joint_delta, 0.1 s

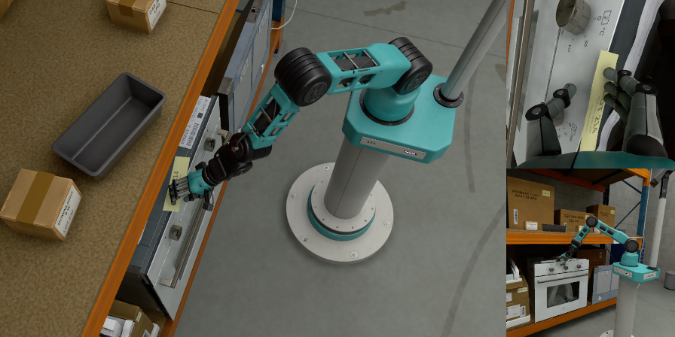R joints 42 57 97 13 -17 18, 464 -496 842, 35 -62 -71, 34 -62 71, 34, tips 0 -25 122, 19 22 123, 0 23 123, -19 23 123. Camera 991 -156 2175, -45 -11 -89, -28 96 2

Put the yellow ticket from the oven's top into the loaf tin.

R501499499499502499499t500500500i500501500m500501499r500501500
